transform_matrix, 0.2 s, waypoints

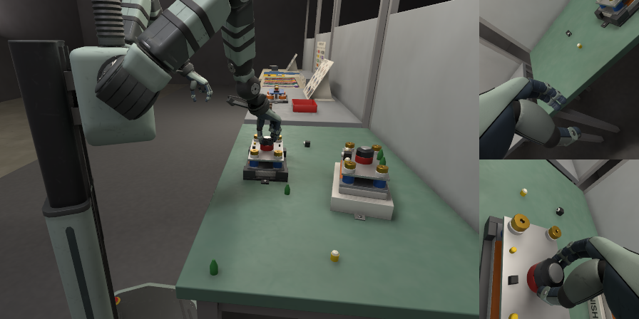R 480 -34 950, 0 0 -100, 96 29 0, 37, tips 13 15 104, 20 65 105, 5 64 105, -8 35 48. L 374 389 1015, 0 -1 -100, -94 34 -1, 37, tips 12 -15 105, 20 -64 105, 5 -64 105, -8 -34 55. Base. Camera 53 -863 1248, 34 86 -37, 93 -37 1
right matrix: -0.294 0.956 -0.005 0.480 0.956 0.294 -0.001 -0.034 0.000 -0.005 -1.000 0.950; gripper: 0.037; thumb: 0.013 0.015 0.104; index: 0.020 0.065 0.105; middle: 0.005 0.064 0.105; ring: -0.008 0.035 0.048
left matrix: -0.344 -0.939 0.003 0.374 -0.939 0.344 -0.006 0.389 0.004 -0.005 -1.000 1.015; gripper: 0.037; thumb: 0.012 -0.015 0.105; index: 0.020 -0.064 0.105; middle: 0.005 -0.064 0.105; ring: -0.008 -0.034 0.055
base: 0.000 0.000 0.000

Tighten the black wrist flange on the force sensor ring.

right matrix: 0.190 0.982 0.001 0.479 0.982 -0.190 -0.005 -0.033 -0.005 0.002 -1.000 0.950; gripper: 0.022; thumb: 0.014 0.029 0.101; index: 0.019 0.059 0.104; middle: 0.005 0.056 0.103; ring: -0.008 0.036 0.047
left matrix: -0.344 -0.939 0.004 0.374 -0.939 0.344 -0.006 0.389 0.004 -0.006 -1.000 1.015; thumb: 0.012 -0.014 0.105; ring: -0.008 -0.034 0.054
